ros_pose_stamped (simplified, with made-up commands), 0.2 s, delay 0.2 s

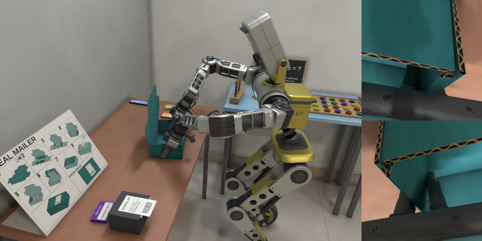R 533 -66 803, 51 0 -86, 1 100 1, 18. L 533 165 782, 47 0 -88, 0 100 0, 9. Base. Camera 361 1294 1565, 7 -88 -47, -100 -8 0
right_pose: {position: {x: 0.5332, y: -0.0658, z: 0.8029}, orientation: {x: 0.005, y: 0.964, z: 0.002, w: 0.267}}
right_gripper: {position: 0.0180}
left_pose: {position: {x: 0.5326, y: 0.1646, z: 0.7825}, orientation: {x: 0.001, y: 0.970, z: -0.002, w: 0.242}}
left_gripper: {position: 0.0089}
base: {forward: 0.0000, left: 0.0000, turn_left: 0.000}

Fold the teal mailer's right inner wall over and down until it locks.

right_pose: {position: {x: 0.5338, y: -0.0720, z: 0.7886}, orientation: {x: 0.009, y: 0.966, z: -0.004, w: 0.257}}
right_gripper: {position: 0.0102}
left_pose: {position: {x: 0.5344, y: 0.1648, z: 0.7805}, orientation: {x: -0.001, y: 0.966, z: 0.000, w: 0.259}}
left_gripper: {position: 0.0064}
